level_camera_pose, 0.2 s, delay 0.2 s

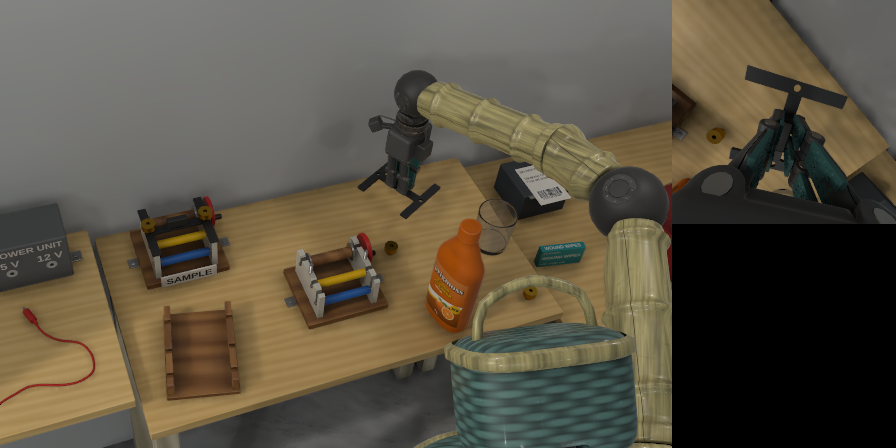R 237 1270 1318, 0 100 1, 64 -1 77, 12. Camera 1356, 6 73 68, 100 -8 0
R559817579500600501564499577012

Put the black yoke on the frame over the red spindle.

R556802569499600501537499593009
